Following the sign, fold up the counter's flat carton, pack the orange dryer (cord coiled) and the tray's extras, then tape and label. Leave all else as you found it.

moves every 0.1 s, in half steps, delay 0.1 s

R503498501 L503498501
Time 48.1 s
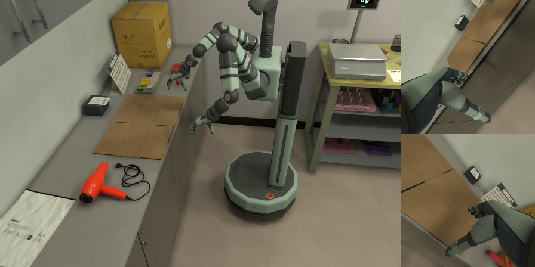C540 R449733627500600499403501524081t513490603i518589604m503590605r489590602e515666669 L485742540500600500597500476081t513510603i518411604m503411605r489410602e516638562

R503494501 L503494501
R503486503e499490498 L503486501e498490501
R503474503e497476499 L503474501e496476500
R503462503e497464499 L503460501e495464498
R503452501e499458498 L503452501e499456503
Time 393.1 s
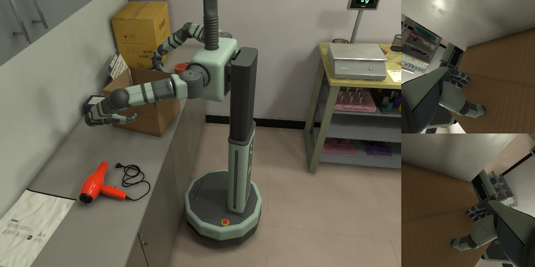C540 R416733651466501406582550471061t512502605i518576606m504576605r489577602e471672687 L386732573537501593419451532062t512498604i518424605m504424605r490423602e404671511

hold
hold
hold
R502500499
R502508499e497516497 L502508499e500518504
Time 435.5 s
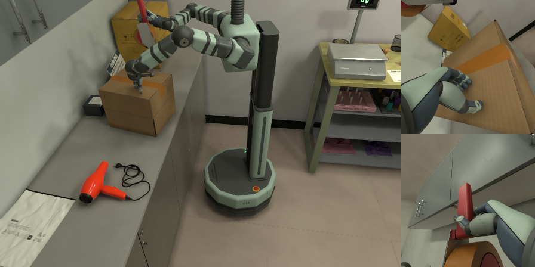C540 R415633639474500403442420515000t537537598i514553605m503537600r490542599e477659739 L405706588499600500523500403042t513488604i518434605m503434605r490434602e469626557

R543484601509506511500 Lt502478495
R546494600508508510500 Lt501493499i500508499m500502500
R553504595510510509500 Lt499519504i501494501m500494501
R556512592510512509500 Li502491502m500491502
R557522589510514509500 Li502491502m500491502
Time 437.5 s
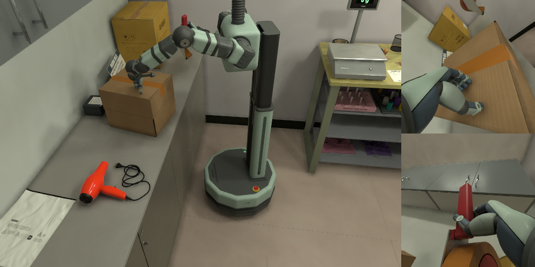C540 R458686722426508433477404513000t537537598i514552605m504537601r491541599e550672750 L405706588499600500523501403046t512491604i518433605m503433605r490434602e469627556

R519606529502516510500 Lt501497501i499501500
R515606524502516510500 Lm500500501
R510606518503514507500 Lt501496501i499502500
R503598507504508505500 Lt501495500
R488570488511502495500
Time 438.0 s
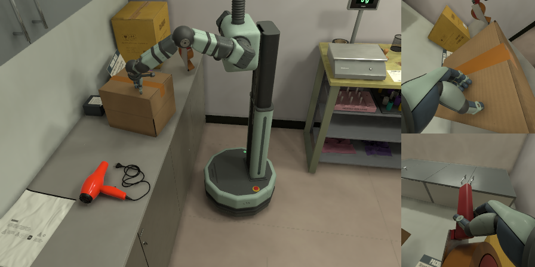C540 R462716731416503446488402514000t537537598i514552605m504537601r491541599e549706733 L405706588499600500523500403045t512491605i517434605m503433605r490434602e469627557

R472538470520496485500 Lt502494500m500501501
R463514459527494478500 Lt502493500
R462512455528492473500
R460510452528492473500e457410564 Lt502494499m500503500
R459510450530492472500 Lt502493499m500504500
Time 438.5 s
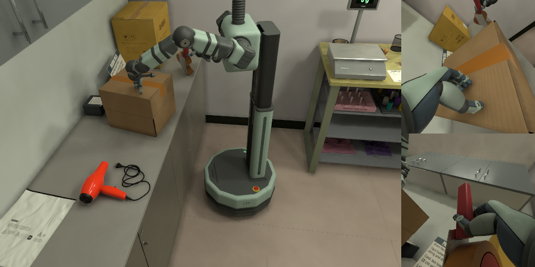C540 R456725724419522446476403497000t537537598i515553605m504538601r491540599e543696743 L405706588499600500523500403044t512489605i517435605m503432606r490434602e469627557

R463512448530492474500t485536474i501467482m500493496
R464514450529492475500 Lt501492499i501499500m500504500
R468518455529492475500
R471522462530492474500 Lm500504500
R475526471530492474500
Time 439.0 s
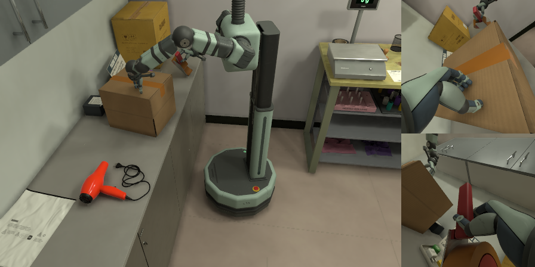C540 R446731711434556451453417469000t537537598i515552605m504537601r491540599e524672754 L405706588499600500523501403040t513486604i518435605m504433605r490434602e469627556

R478530483530492474500 Lt500496500m500505500
R480534498530492474500 Li500498500
R485538511530492474500
R489542524531492476500 Lt499498500m499504500
R493546535533492475500 Lt499498501
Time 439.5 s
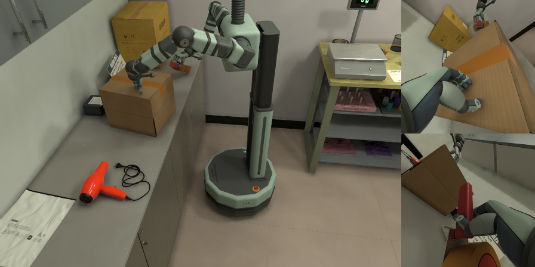C540 R441740709451578462441438448000t537537598i515553605m504537601r491540599e510662754 L405706588499600500523501403038t514485604i518435605m504434605r490434602e469627556

R498548542532492473500i501466482m501492495
R499550544530492474500e465480489 Lt499499501
R503552542530492474500 Lm500501501
R504554542530492474500 Lt499501501i500499501m500500501
R506556534532492473500 Lm501499501
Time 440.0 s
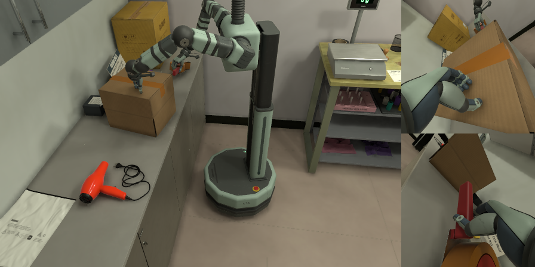C540 R441754721472594482435468431000t537537598i515553606m503537602r491540599e499656751 L405706588499600499523500403036t513484605i518434605m503438605r490434602e469627557

R508554525531492476500 Lt499502500m501498500
R507546517526494480500 Lm501497500
R506534510519496483500 Lt498503500i500499500m500497500
R504518505513498490500 Lt498504500i500500499
Lm500498500
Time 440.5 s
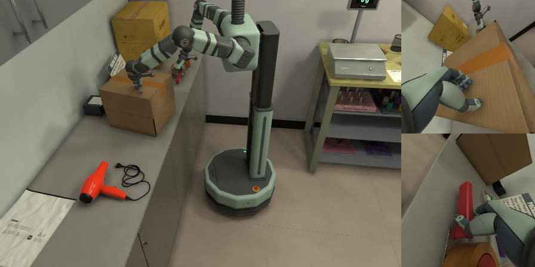C540 R444768728492600503436498423000t537537598i515553606m503537602r491540599e487657746 L405706588499600500523500403037t513484605i518434606m504436605r490434602e469627557

Lt498505500m500498500
hold
R503506501t491530482i502474488m501494496 Lt498506500
Rt496509497i501492498m500498499 Li500500501
Rt500499500i500501500m500501500 Lt498506501m500497501
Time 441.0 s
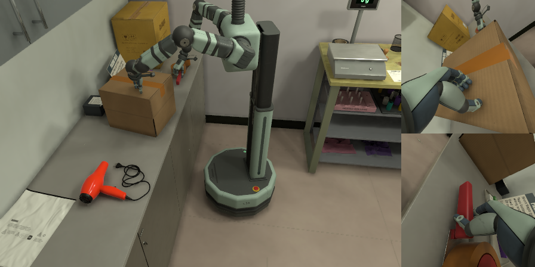C540 R444768728493600505437500423000t538537598i515553606m503537602r491540599e486656745 L405706588499600500523500403038t513485604i518434605m503435605r490434602e469627557

Rr500501500 Lt498507501
Rt498499500i500501500m500501500r500502500
Rt498499501i500501500m500502500r500502500
Rt497496501i500503499m500505500r500505501 Lt499507500
R504500498500500500500t488489505i501506500m499513502r500510502
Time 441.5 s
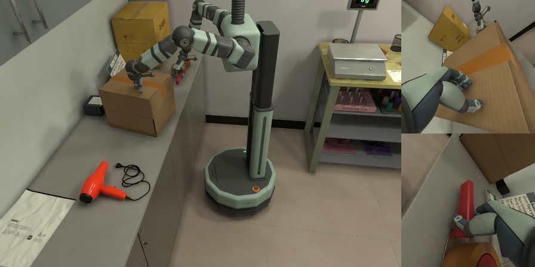C540 R443769728493600506436500423000t539536598i514555606m503539602r491542599e486656745 L405706588499600500523500403039t512486604i517436605m503434605r490434602e469627557

Rt479482506i503509499m499515502r499514502 Li500497500
Rt477477505i503512499m500518503r499514502
Rt478476501i503514498m500515501r500510501
Rt480477498i504516498m501515501r500514501 Li500497500
Rt480480495i504516498m501514500r500515500
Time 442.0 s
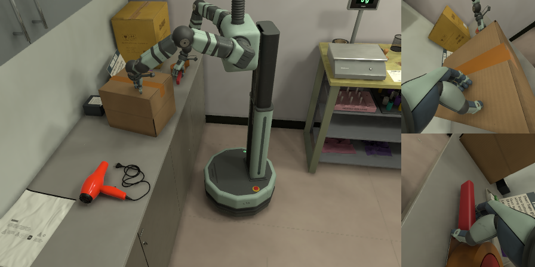C540 R444769728494600506436500423046t516508604i517571604m503561605r490560602e486657745 L405706588499600500523500403042t512489604i517436605m503434605r490434602e469627557

Rt485483495i503515499m500513501r499515500 Lt500503501i501496501
Rt502496500i499507501m500512500r500513500
Rt509499502i497502502m500510500r500510500 Lt500502501
Rt511503503i497497502
Rt507504502i499496501r500503500 Lt500502500
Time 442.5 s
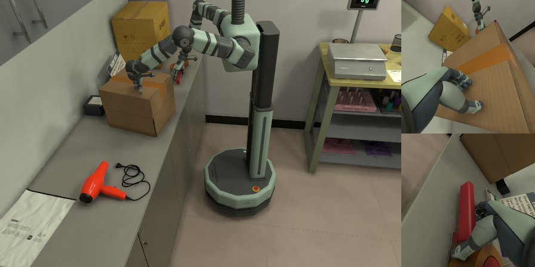C540 R444769728493600506436500423078t506493602i519587604m503579605r490579602e486657745 L405706588499600500523500403042t512489605i518435606m504433605r490434602e469627557

Ri500496500 Li500496500m499500501
hold
Ri500499500 Lt500501500
hold
hold
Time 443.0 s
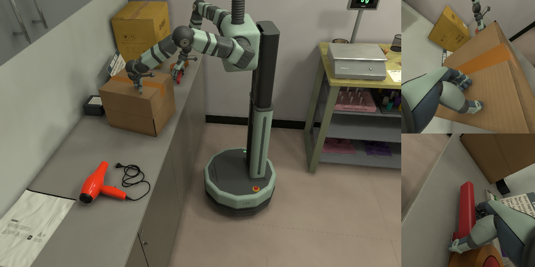C540 R444769728493600506436500423073t513496604i518582605m503582605r490582602e486657745 L405706588499600500523500403043t512489605i518433606m503434605r490434602e469627557

R501472497t500504500i500496500m500498500r500498500 L504504494t501503500i500496499m500496500r500497500
R501442497i500497500m500499500r500495500 L504490494t501507500i500491499m500492500r500493500
R495418493496500500500t500516501i500491501m500495500 L504470494504498498500t501511500i500490500m500487500r500490500
R492408490490500498500t500502500i500498500m500499500r500499500 L506454498510496498500t500508500i500494500m500490500
R485412485481500495500t500504500i500497500m500499500r500499500 L506452498521492493500t500504500m500496500
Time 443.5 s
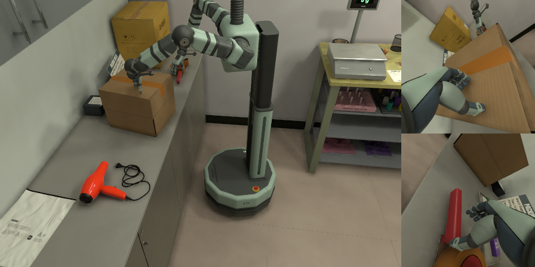C540 R442754727494600503436498423058t513506605i518575606m503579605r490578602e489644745 L405702588501600503524503403063t513498605i518422605m503423606r490425602e471624555

R475420478474500494500t500496500i500501500m500498500e516474502 L501458497529490488500i500501500
R466428475468500492500i500501500 L500466496533488486500t500499500
R463430474466500492500 L498468496534486488500m500501500
R464430476466500492500 L501466497534486488500
R466428475467500494500 L506464498534488488500
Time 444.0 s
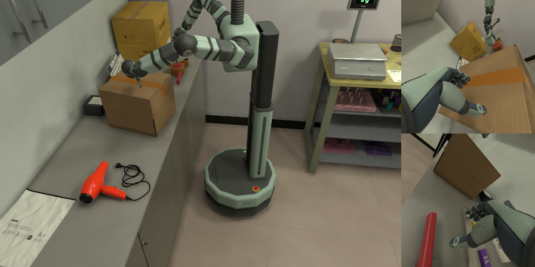C540 R435737721500598479436484425062t513502605i518577605m503577605r490578602e493640746 L405693588509595528535524409063t513498605i518423605m503423606r490424602e472630545

R467428473469500493500 L508464499535488490500
R466428471468502492500 L508464499535486490500
R466428471466502492500 L508466499534486488500
R467428473466500492500 L509466501534486488500
R469426472466500492500 L512466502532486489500
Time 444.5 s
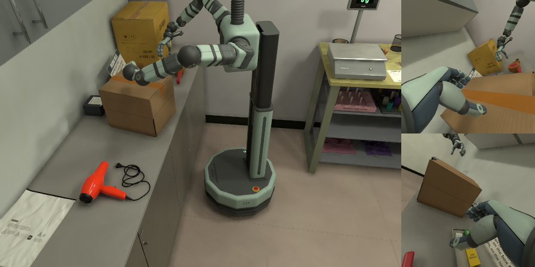C540 R426718714506587451434467433062t513502605i518577605m503577605r490578602e495643748 L406683589513581557548545425063t513498605i518423605m503423606r490424602e476638534

R470424469466502492500 L512464502532486489500
R473424468466502492500 L514462503535486490500
R473422468466502492500 L516462502535486490500
R475420467466502492500 L519460503534486488500
R476420464465502493500 L519462505534486488500
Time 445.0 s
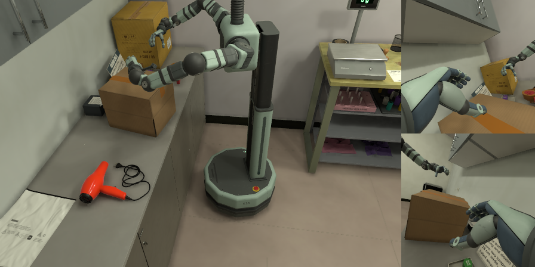C540 R418698705512568428430454445062t513502605i518577605m503577605r490578602e495651749 L409673591511559580562559448063t513498605i518423605m503423606r490424602e481642526

R479418461465502493500 L519460505532486489500
R481416460464504491500 L520458507532486489500
R484412457462504492500 L523456508533484491500e526514474
R488414457462504492500 L525456507533484491500
R493412453463504494500 L525454507532484489500
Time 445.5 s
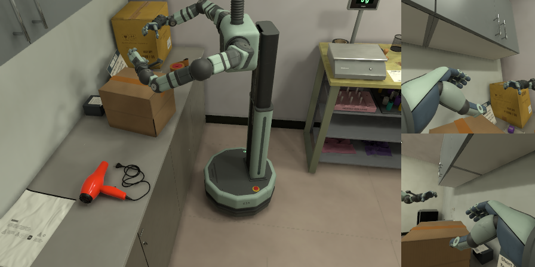C540 R412676695514540410425445464062t513502605i518577605m503577605r490578602e492657748 L413662593503532595573564476063t513498605i518423605m503423606r490424602e488644519

R495414452463506494500 L525454507530486489500
R499414451462506492500 L525454509530486489500
R502416454464506491500 L525454509528486490500
R504426459469506493500 L523458508523488493500
R506442467476504495500 L520466507517490495500
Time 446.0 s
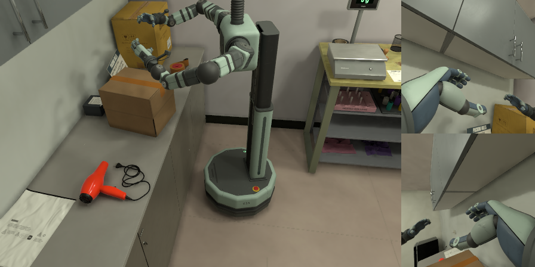C540 R411653683511508401420442486062t513502605i518577605m503577605r490578602e492657748 L418649596492506600580559503063t513498605i518423605m503423606r490424602e494646514

R505468481486502497500 L512480503511494495500
hold
R502498499
hold
hold
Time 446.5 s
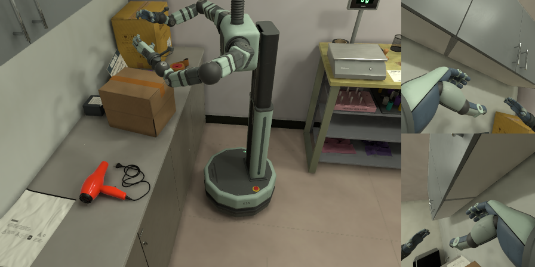C540 R411647680510499401418443492062t513502605i518577605m503577605r490578602e491657748 L420646597489499599582557510063t513498605i518423605m503423606r490424602e496645513

hold
R506500500
R506498500
hold
hold
hold
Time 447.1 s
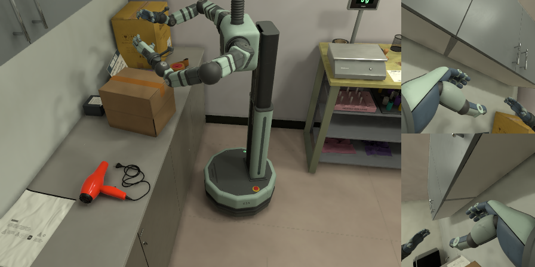C540 R411647680510499401418443492062t513502605i518577605m503577605r490578602e492657748 L420646597489500599582557510063t513498605i518423605m503423606r490424602e496645513

B501502499
B502508494
B505518486
B509529478
B512539471
R501498487 L499502487 B515547465
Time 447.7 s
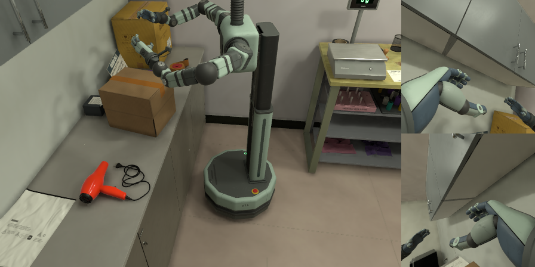C540 R412647679507499400418443495062t513502605i518577605m503577605r490578602e495657743 L418646596492500600582557506063t513498605i518423605m503423606r490424602e491646508

B518553459
B520559455
B521563451
B522566449
B523566448
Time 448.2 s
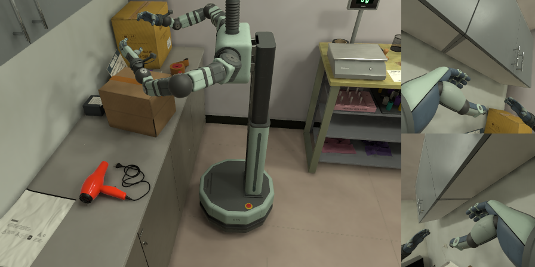C540 R413647669491499400418443507062t513502605i518577605m503577605r490578602e504657721 L406646586507500600582557494063t513498605i518423605m503423606r490424602e465646489

B523566449
B522564451
B520560454
B518554458
B515548463
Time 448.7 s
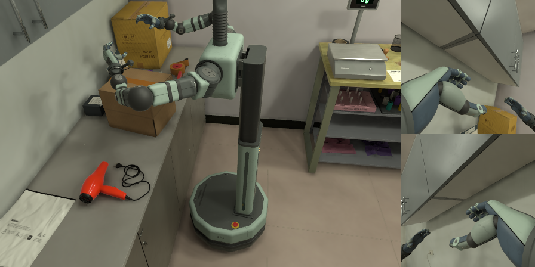C540 R411647657474499404421443522062t513502605i518577605m503577605r490578602e511657693 L389646577525499597580557480063t513498605i518423605m503423606r490424602e431646472

B512540470
B509530477
B507520484
B503510492
hold
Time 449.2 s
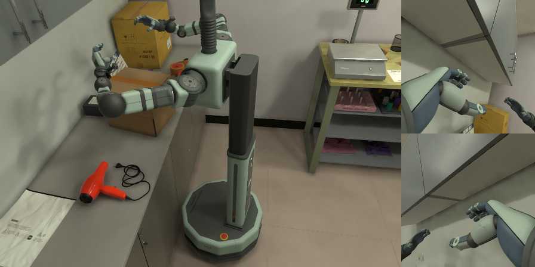C540 R410647651464500407424443530062t513502605i518577605m503577605r490578602e513657677 L380646573535499594577557472063t513498605i518423605m503423606r490424602e410645465

hold
hold
hold
hold
hold
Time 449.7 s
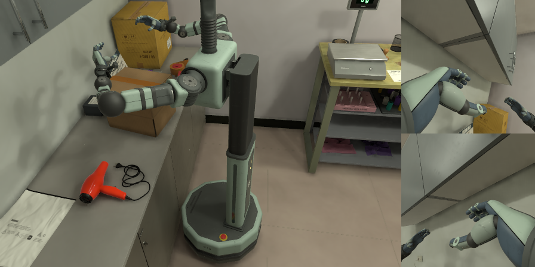C540 R411647652464499407424443530062t513502605i518577605m503577605r490578602e513657676 L381646574535500594577557471063t513498605i518423605m503423606r490424602e410645465

hold
hold
hold
hold
R501500497 L501500497
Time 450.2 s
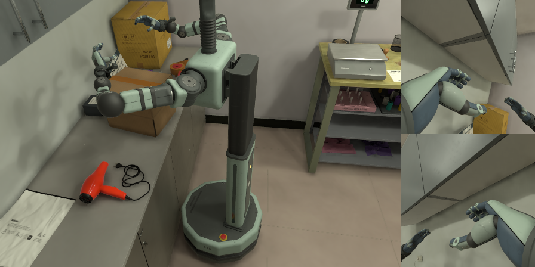C540 R410647652464499407424443530062t513502605i518577605m503577605r490578602e513657676 L380646574535500594577557471063t513498605i518423605m503423606r490424602e410646465

R501510497e496512500 L501510497e497512503
R501526497e496526500 L501526497e497528503
R502540499e494536500 L502542499e497538503
R501546497e494540500 L502546499e496542506
R503540497e496538500 L504540498e498538505
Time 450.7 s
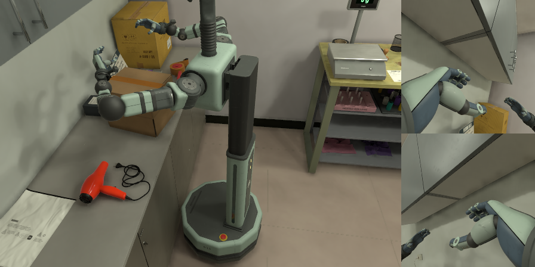C540 R410652652464499407424443530062t513502605i518577605m503577605r490578602e513661676 L380651574535500594577557471063t513498605i518423605m503423606r490424602e409650465

R503540497e496542500 L503540497e499542503
R503540497e496544500 L503542497e499546503
R501542497e496546500 L501544497e499546503
R502542499e496544500 L501542497e499544503
R502542499e496544500 L502542499e499544503
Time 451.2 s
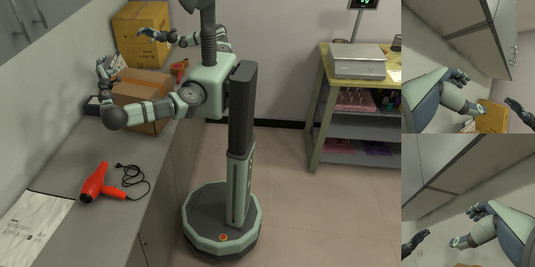C540 R410664652464499407424443530062t513502605i518577605m503577605r490578602e513672676 L380663574535500594577557471063t513498605i518423605m503423606r490424602e409661465

R504534498e498544501 L504534498e500542500
R503518497e498532501 L504520498e500528500
hold
hold
L501498497
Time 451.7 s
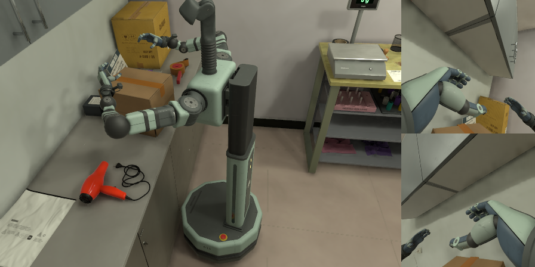C540 R410671652464499407424443530062t513502605i518577605m503577605r490578602e513681676 L380670574535500594577557471063t513498605i518423605m503423606r490424602e410670465

hold
hold
R501526497 L502526499
R503554497 L502554499
R501582497 L502584499
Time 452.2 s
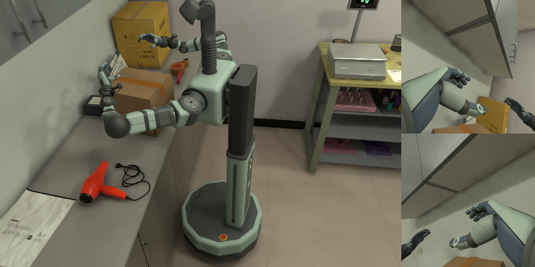C540 R410673652464499407424443530062t513502605i518577605m503577605r490578602e513681676 L380671574535499594577557471063t513498605i518423605m503423606r490424602e409670465

R500598496 L503598501
R500606496 L501606502
R502606495 L500606500502502499500
R502604495 L502606499
R502606495500502500500 L504606500
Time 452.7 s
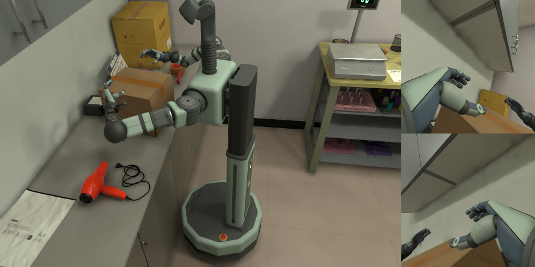C540 R410698651464499407424443530062t513502605i518577605m503577605r490578602e505690676 L380697575536500593577557471063t513498605i518423605m503423606r490424602e404682472

R501606493e461578480 L503606501
R501604493e473588472 L503604501
R500590489502500499500e481584471 L505592507e506578534
R498572486e486570471 L506574510e510572524
R496544480e490542480 L509544516e508550518
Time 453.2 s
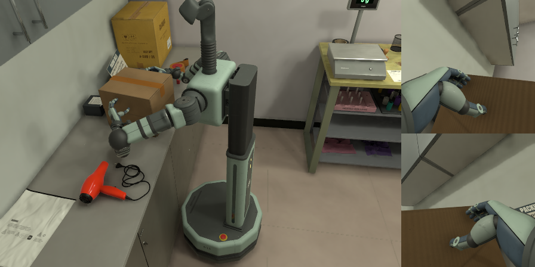C540 R410725650463499407424443531062t513502605i518577605m503577605r490578602e498709670 L381724576536499593577557470063t513498605i518423605m503423606r490424602e403701482

R494520474 L510518520
R492504475 L511504521
R493502479 L510502518
hold
R496502480t499500500 L511502515
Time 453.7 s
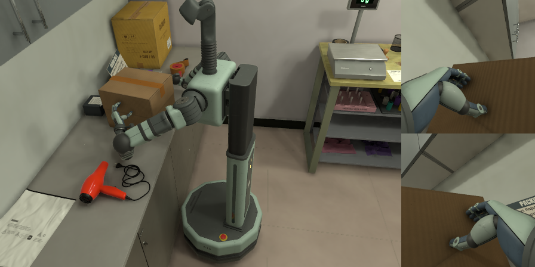C540 R409731647462500408424443531062t513502605i518577605m504576605r490578602e497713668 L382730579536500593576558471063t514499605i518423605m503423605r490424602e404708485

hold
Rt499500499 Lt498499500
R496498480 L511498515
R495480478496498495500m499500501 L512480512500500494500
R496462476494498490500 L513462510497502488500t497498500
R501450471491498478500 L515448505493502477500m500499501
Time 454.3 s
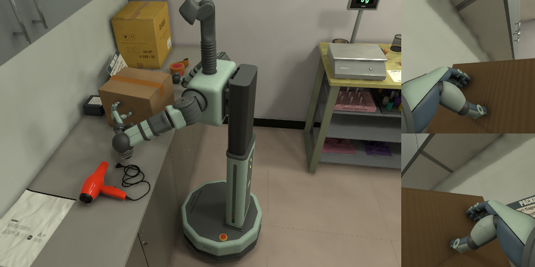C540 R408729647462500408423445532063t511501604i518577605m503576605r490578602e497712669 L381728579536500593578555470064t512500604i518423605m503424605r490424602e404707484

R505448465487500469500t501501501 L520448500487502469500t499496500
R506452463485500465500 L520450496485502465500t500496500
R506456463483498464500t503502501m500501501 L520456496486504462500
R504462464482498462500 L518462497486504462500t502495500m501499501
R504468464484500461500t504503501m501503502 L516468497484504463500t502495501m501499502
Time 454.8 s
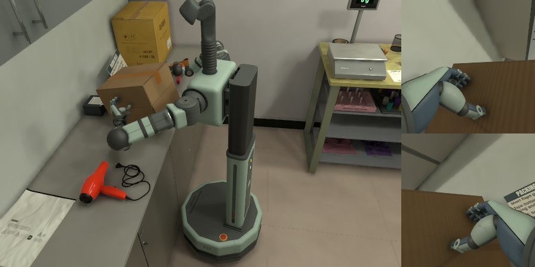C540 R410718643461500408411472537063t510500604i518576605m503575605r490578602e509695675 L383717575536500593590527465064t511499604i518423605m503423604r490424602e405691472

R504474464484500463500t504504501 L516472497484504463500
R504478464483498464500t504504501 L518478497484502463500
R503482462483498464500t504504501m501503501 L519484499484502463500t501497501
R503488462484498463500t504503500 L519490499484504463500m501502501
R503494462484498463500t505503500m500503500 L519496499484504463500t502498501
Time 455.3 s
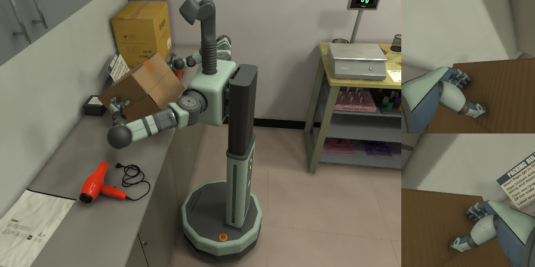C540 R412713639461500408408508539062t511501605i518577605m504576606r490578602e519687676 L383712571536500593593492464062t512497605i518423605m503421605r490424602e410680462

R502500462483500464500 L517500499484504463500m500503501e512484486
R502506462483500464500 L517504499486504462500m500503501e508484492
R500510463484500463500t504504501 L517508499486504462500t500498500i500502500m500502501e505482496
R500516463484500461500t503504501m500503501 L517516499484504463500t500489500i500507500m500504500
R500524463484500461500 L516524497484504463500t500478498i499513500m500507500
